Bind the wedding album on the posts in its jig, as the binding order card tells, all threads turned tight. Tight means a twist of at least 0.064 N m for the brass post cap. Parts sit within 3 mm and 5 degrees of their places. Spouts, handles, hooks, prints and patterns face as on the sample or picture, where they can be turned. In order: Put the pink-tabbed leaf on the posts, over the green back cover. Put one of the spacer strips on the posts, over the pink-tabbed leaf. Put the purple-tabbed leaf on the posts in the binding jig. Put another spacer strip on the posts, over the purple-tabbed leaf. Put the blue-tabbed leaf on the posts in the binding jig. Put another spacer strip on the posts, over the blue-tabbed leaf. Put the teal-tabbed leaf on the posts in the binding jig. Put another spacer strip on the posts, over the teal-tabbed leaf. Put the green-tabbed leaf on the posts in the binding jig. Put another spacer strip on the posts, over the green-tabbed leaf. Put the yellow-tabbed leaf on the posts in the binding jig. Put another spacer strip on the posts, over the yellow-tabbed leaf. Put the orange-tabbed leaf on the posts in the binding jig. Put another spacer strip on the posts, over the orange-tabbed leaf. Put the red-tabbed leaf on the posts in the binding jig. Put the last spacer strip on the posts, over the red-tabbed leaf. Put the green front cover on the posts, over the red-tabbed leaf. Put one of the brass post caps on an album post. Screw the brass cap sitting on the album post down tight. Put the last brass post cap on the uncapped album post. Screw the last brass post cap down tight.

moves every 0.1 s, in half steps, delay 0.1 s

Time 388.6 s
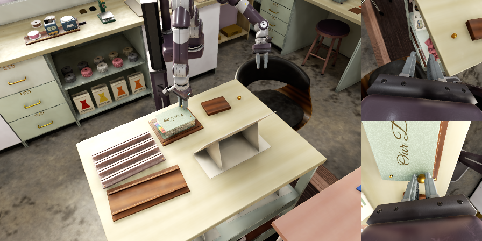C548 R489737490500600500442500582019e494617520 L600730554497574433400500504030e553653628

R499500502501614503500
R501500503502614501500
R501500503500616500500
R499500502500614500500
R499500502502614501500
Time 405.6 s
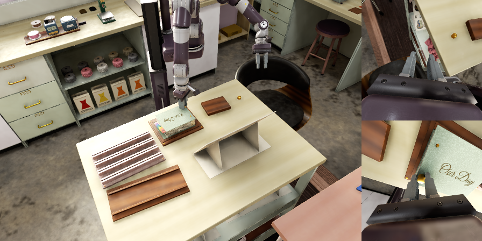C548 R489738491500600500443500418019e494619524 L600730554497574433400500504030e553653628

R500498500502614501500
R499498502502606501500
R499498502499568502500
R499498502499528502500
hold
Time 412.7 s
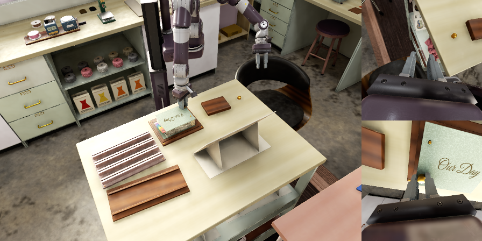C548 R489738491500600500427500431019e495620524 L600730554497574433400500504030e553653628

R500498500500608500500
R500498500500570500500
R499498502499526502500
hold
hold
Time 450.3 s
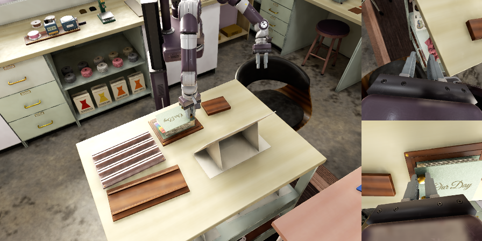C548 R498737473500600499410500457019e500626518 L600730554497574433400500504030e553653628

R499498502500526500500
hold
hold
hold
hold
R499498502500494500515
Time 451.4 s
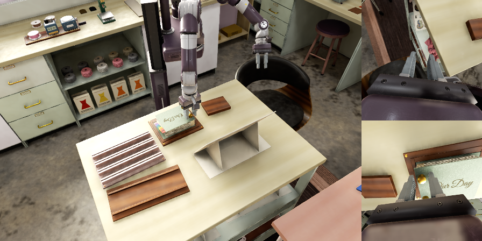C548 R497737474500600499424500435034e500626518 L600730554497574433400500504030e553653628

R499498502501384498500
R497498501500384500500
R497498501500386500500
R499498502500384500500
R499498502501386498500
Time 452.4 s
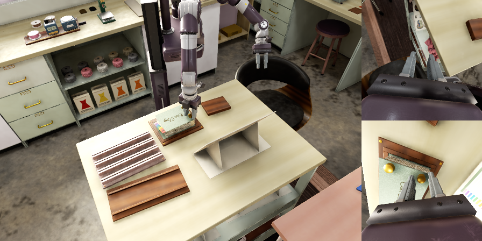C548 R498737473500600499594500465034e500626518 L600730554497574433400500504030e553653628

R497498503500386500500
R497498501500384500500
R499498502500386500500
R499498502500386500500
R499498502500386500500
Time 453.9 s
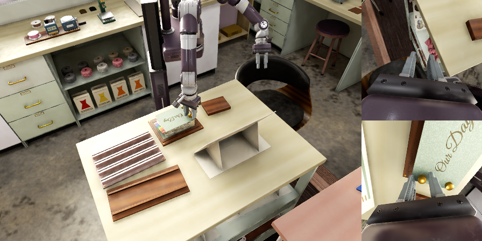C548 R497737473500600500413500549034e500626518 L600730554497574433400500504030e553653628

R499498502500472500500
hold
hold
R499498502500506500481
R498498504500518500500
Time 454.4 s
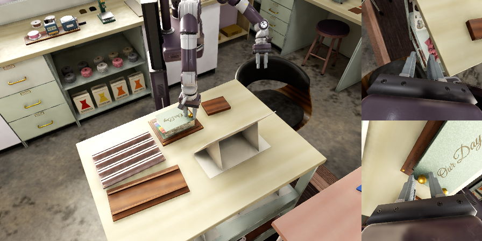C548 R497737473500600500404500529034e500626518 L600730554497574433400500504030e553653628

R498498504500554500500
R499498502500592500500
R499498502500610500500
R499498502500614500493
R499498502500614500504
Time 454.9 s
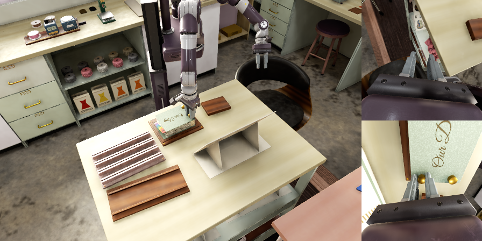C548 R497737473500600500443501582020e500626518 L600730554497574433400500504030e553653628

R499498502500614500500
R499498502500614500500
R499498502500614500500
R499498502502616501500
R500498500502616501500
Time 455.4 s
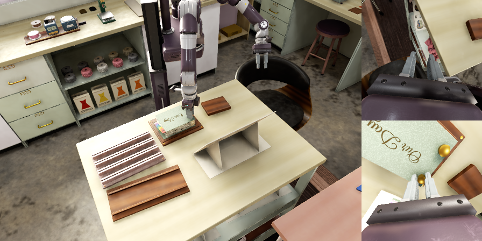C548 R497737474501600500551500586020e500626518 L600730554497574433400500504030e553653628

R500498500500616500500
R500498500500614500500
R498498499500614500500
R498498499499616502500
R498498499499614502500
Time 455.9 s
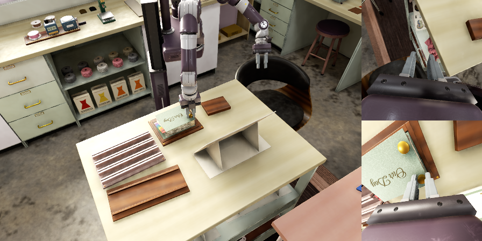C548 R498737474500600500599500510020e500627518 L600730554497574433400500504030e553653628

R497498501499614502500
R497498501498614499500
R497498501500610500500
R497498501499582502500
R497498501499556502500
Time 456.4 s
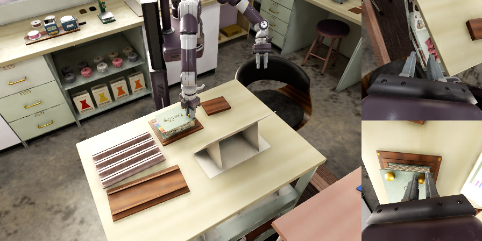C548 R498737474501600500562500422020e500626518 L600730554497574433400500504030e553653628

R497498501500542500500
R497498501500538500500
R497498501500538500500
R497498501500542500500
R497498501499568502500
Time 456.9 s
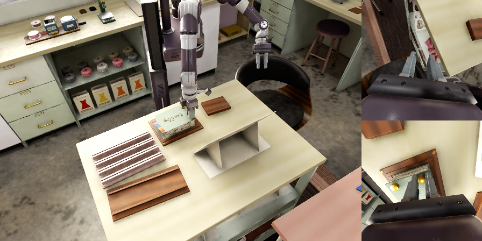C548 R498737474501600500528500404020e500626518 L600730554497574433400500504030e553653628

R497498501499596502500
R497498501500610500500
R497498501500614500500
R497498501500612500500
R497498501500612500500
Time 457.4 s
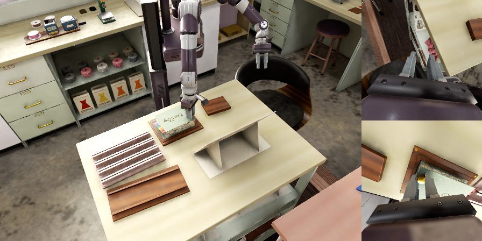C548 R498737473501600500435500424020e500626518 L600730554497574433400500504030e553653628

R497498503499616502500
R497498503499608502500
R499498502500568500500
R499498502500526500500
hold
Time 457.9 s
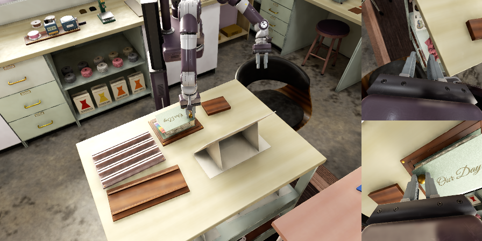C548 R497737473500600499401500485020e500626518 L600730554497574433400500504030e553653628

hold
R499498502500500500500
hold
R499498502500498500514
R499498502500494500500
R499498502500468500500
R498498504500426500500
R498498504500396500500
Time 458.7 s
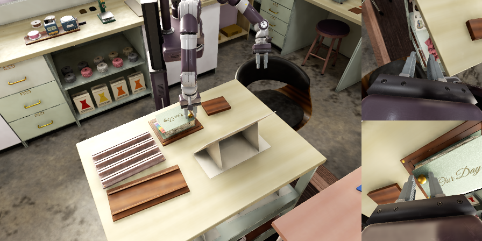C548 R498737473500600499403500477034e500626518 L600730554497574433400500504030e553653628

R499498502500386500500
R499498502500386500500
R497498501501384498500
R497498501501386498500
R499498502500386500500
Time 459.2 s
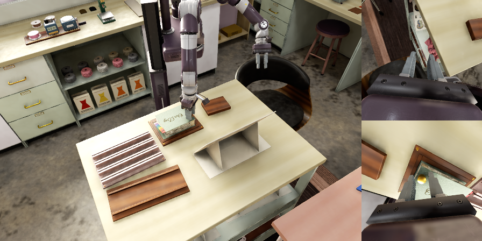C548 R497737473500600500466500406034e500626518 L600730554497574433400500504030e553653628

R499498502500386500500
R499498502501386498500
R499498502501386498500
R499498502500386500500
R499498502498386499500
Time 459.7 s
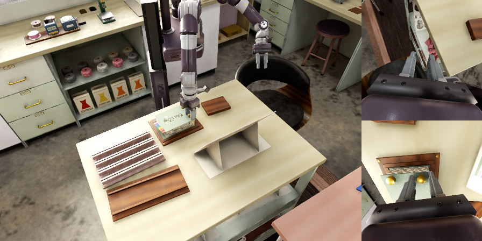C548 R497737473500600500571500430034e500627518 L600730554497574433400500504030e553653628

R498498504501386498500
R498498504500386500500
R497498501500386500500
R499498502500386500500
R499498502500386500500
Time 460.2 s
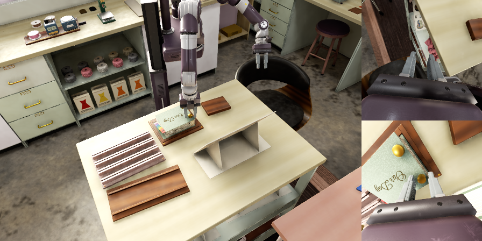C548 R497737473500600500597500525034e500626518 L600730554497574433400500504030e553653628

R499498502500384500500
R499498502501386498500
R499498502501386498500
R497498501498386499500
R497498501498386499500
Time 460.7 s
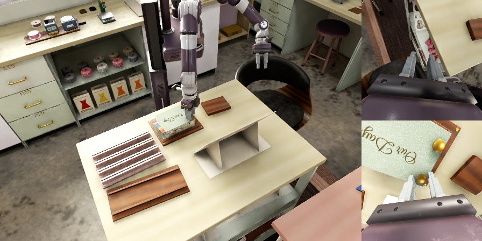C548 R498737473500600500527500596034e500626518 L600730554497574433400500504030e553653628

R499498502500386500500
R499498502500386500500
R499498502500386500500
R498498504500384500500
R499498502500384500500
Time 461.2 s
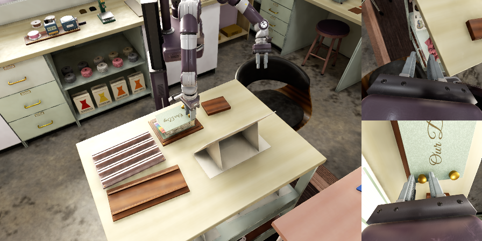C548 R497737473500600500440500580034e500627518 L600730554497574433400500504030e553653628

R499498502499412497500
R499498502499454497500
R499498502500488500500
hold
R499498502
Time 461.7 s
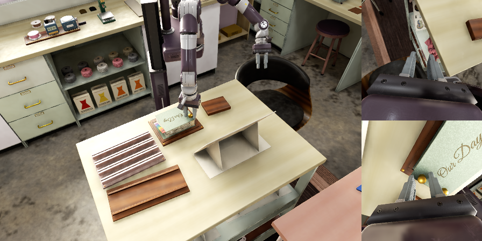C548 R497737473500600500404500529034e500626518 L600730554497574433400500504030e553653628

hold
R497498503500502500482
R497498501500506500500
R499498502500532500500
R499498502500574500494
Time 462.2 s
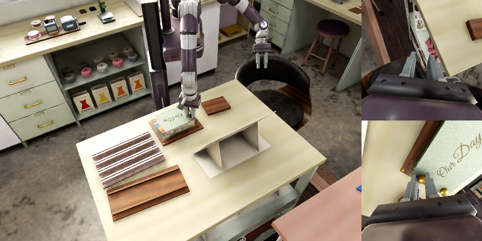C548 R497737473500600500405500531020e500627518 L600730554497574433400500504030e553653628

R499498502500604500500
R499498502499612502500
R499498502499614502500
R499498502500614500500
R499498502500614500500
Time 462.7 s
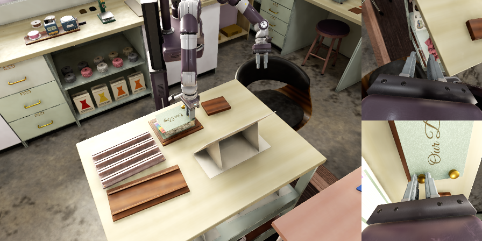C548 R497737473500600500461500592019e500626518 L600730554497574433400500504030e553653628

R499498502500614500500
R499498502500614500500
R499498502500616500500
R499498502500614500500
R499498502500616500500
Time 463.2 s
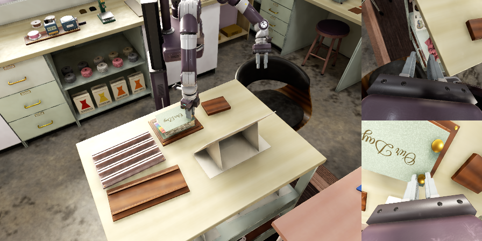C548 R497737474500600500559500581019e500627518 L600730554497574433400500504030e553653628

R499498502500614500500
R499498502500614500500
R499498502500614500500
R497498501500614500500e500498491 Le501504498
R497498501500614500500
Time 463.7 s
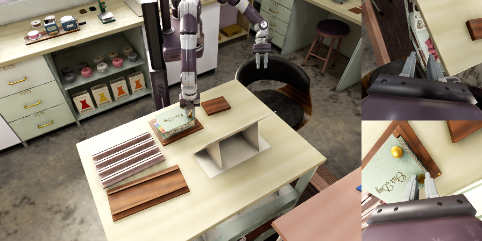C548 R497737474501600500599499490019e500626518 L600730554497574433400500504030e553653628

R497498501500616500500
R497498501501614503500
R497498501501614503500
R497498501500614500500
R497498501500616500500
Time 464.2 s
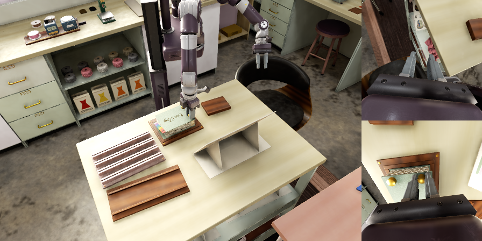C548 R498737474500600500543500410019e500626518 L600730554497574433400500504030e553653628

R497498501500616500500
R497498501499616502500
R497498501499616502500
R497498501500616500500
R497498501500614500500
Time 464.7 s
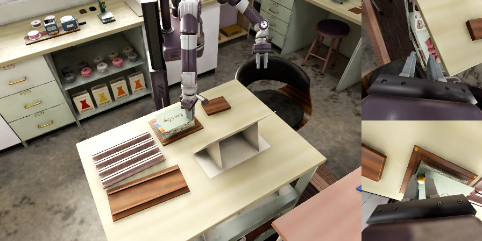C548 R498737473500600500443500418019e500626518 L600730554497574433400500504030e553653628

R497498501499614502500
R499498502499590502500
R499498502500546500500
hold
hold
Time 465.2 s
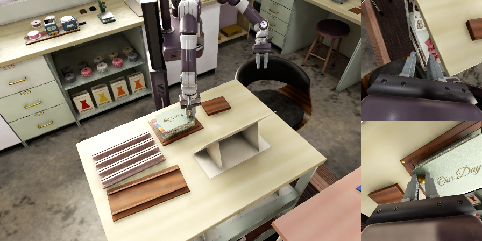C548 R497737473501600500401501485019e500626518 L600730554497574433400500504030e553653628

hold
R499498502500500500500
R499498502500498500515
R499498502500496500500
R499498502500470500500
R498498504500428500500
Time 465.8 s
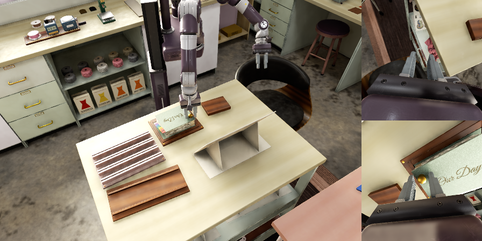C548 R498737473500600500402500482034e500626518 L600730554497574433400500504030e553653628

R498498504500396500500
R497498501500386500500
R497498501498384499500
R499498502499386497500
R499498502501386498500
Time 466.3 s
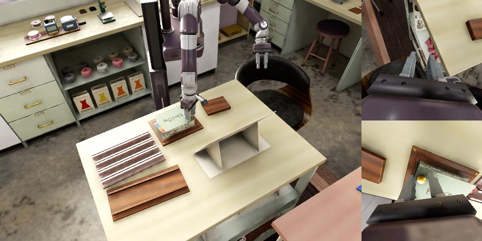C548 R497737473500600499466499406034e500626518 L600730554497574433400500504030e553653628

R499498502500386500500
R499498502500386500500
R499498502500386500500
R499498502500386500500
R499498502500386500500
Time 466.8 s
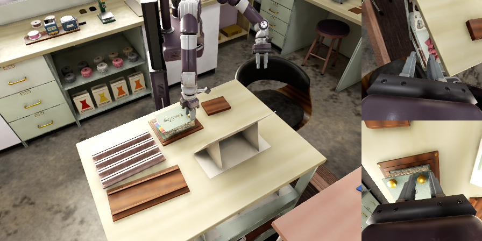C548 R497737473500600500555500416034e500626518 L600730554497574433400500504030e553653628

R499498502501386498500
R499498502501384498500
R497498503500384500500
R497498503500386500500
R499498502500384500500
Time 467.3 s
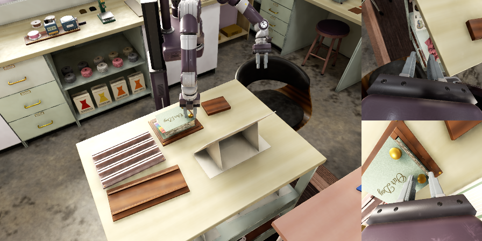C548 R497737473500600500600500504034e500626518 L600730554497574433400500504030e553653628

R499498502500384500500
R499498502500386500500
R499498502501386498500
R499498502501386498500
R499498502498386499500
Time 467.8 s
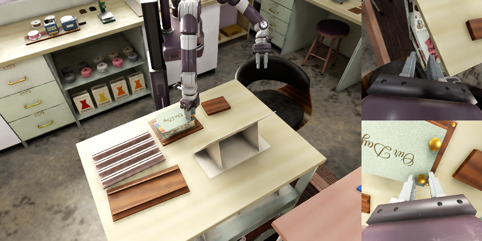C548 R497737473500600500548500588034e500626518 L600730554497574433400500504030e553653628

R499498502498384499500
R499498502500386500500
R497498501500384500500
R499498502500384500500
R499498502500384500500
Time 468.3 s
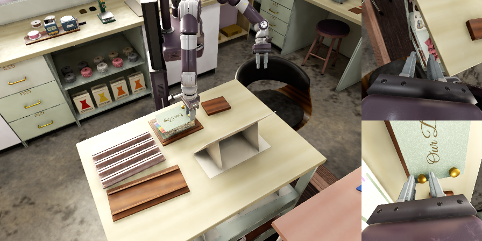C548 R497738473500600500448500585034e500626518 L600730554497574433400500504030e553653628

R499498502500386500500
R497498501499412497500
R498498504499454497500
R498498504
R499498502
